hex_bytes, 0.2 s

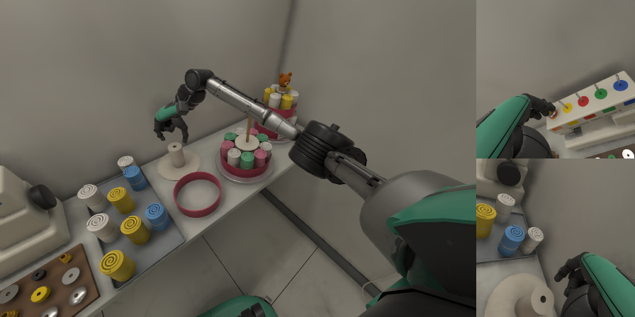R -192 387 457, -1 100 0, -99 -1 10, 38, tips 15 11 124, 15 83 125, 7 43 74, -10 40 66, -21 39 59. L -502 173 18, 0 100 1, 81 1 -58, 96, tips 15 12 123, 21 -106 124, 4 -106 125, -13 -107 122, -28 -104 102. Base. Head -24 39. Camera 513, 4 72 70, 100 -5 0

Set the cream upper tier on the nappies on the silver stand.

7F98088358008008009AB80680F800800800800800800800800800800800800800800800800800800800000800800800800800800800800800800800800800800800800800800800800
